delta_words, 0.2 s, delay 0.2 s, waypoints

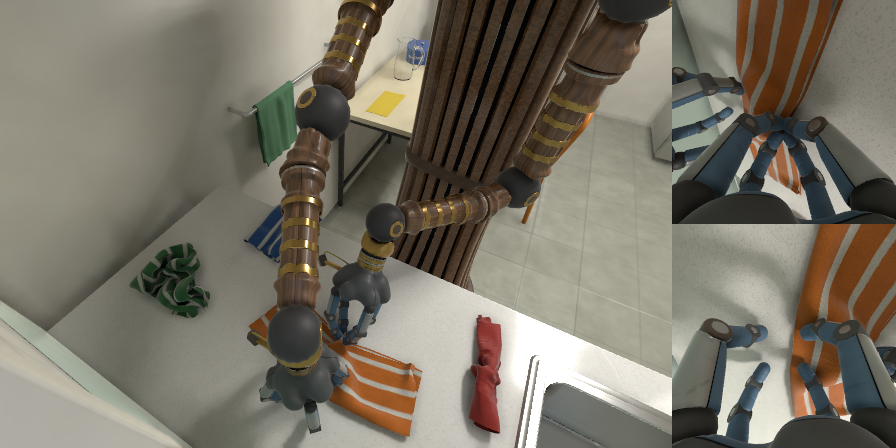R -57 762 212, 0 100 0, 96 0 26, 70, tips 0 -45 179, 45 0 179, 0 44 179, -45 0 179. L 22 757 332, -29 81 -51, -32 42 85, 3, tips 0 9 179, 12 1 178, -2 -14 177, -10 -3 179. Camera 1701, 0 75 67, 100 0 0

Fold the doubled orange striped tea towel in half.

R right 2 down 10 near 2 tipaway 0 open 1t500500500i500500500m500500500r501500500 L right 0 close 3t500484490i480500487m502520488r522503485
